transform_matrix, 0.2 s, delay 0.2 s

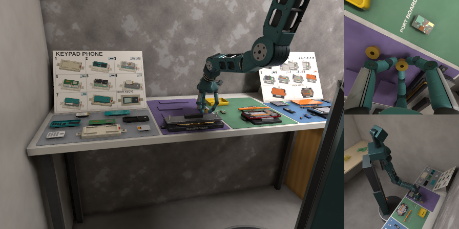R 394 -243 826, 0 0 -100, -60 80 0, 24, tips 0 -20 152, 18 10 153, -18 10 152. Base. Camera 82 758 1198, 41 -84 -36, -89 -45 3
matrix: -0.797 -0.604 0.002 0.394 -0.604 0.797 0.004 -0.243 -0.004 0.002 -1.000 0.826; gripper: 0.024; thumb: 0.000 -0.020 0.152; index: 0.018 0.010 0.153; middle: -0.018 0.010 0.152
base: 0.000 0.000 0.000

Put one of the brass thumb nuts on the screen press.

matrix: -0.753 -0.658 0.002 0.381 -0.658 0.753 0.004 -0.228 -0.004 0.001 -1.000 0.878; gripper: 0.009; thumb: 0.000 -0.013 0.149; index: 0.008 0.003 0.148; middle: -0.009 0.005 0.148
